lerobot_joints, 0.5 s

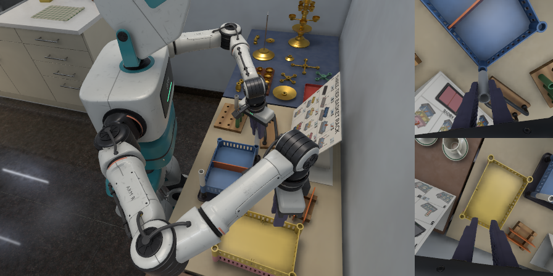R joints 98 63 -80 97 -84 107 -145, 450 -359 320, 0 1 -100, 0 100 1, 24. L joints 89 20 -96 100 78 -91 125, 456 77 169, 14 14 -98, -70 71 0, 19. Torso joints 380. Base. Camera 316 -692 969, -6 68 -73, 100 3 -5
{"right_j1.pos": 98.3, "right_j2.pos": 63.5, "right_j3.pos": -80.1, "right_j4.pos": 97.4, "right_j5.pos": -83.6, "right_j6.pos": 106.5, "right_j7.pos": -144.5, "right_grip.pos": 19, "left_j1.pos": 88.8, "left_j2.pos": 20.3, "left_j3.pos": -96.2, "left_j4.pos": 100.1, "left_j5.pos": 78.1, "left_j6.pos": -90.5, "left_j7.pos": 125.0, "left_grip.pos": 15, "t1.pos": 380.1, "forward.pos": 0.0, "left.pos": 0.0, "turn_left.pos": 0.0}

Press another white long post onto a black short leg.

{"right_j1.pos": 98.3, "right_j2.pos": 63.4, "right_j3.pos": -80.1, "right_j4.pos": 97.3, "right_j5.pos": -83.6, "right_j6.pos": 106.5, "right_j7.pos": -144.6, "right_grip.pos": 18, "left_j1.pos": 85.7, "left_j2.pos": 20.0, "left_j3.pos": -98.1, "left_j4.pos": 99.7, "left_j5.pos": 74.3, "left_j6.pos": -88.0, "left_j7.pos": 125.8, "left_grip.pos": 0, "t1.pos": 380.1, "forward.pos": 0.0, "left.pos": 0.0, "turn_left.pos": 0.0}
